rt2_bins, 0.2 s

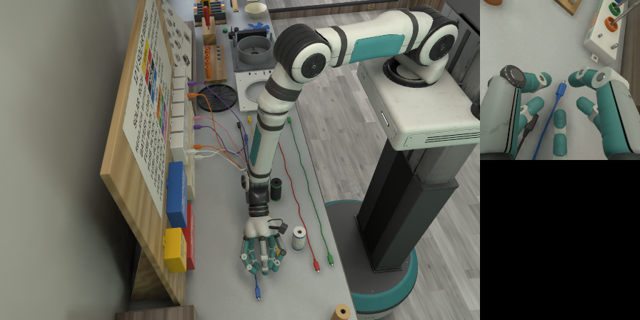R 507 347 80, 0 79 -61, 95 -19 -25, 46, tips 0 -31 146, 29 -10 147, 19 25 146, -18 25 147, -29 -9 147. Base. Camera 561 767 1059, -1 -65 -76, -100 8 -5

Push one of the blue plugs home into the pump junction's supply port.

0 127 129 127 128 128 129 180 128 128 128 128 128 128 128 128 128 128 128 128 128 128 128 128 128 128
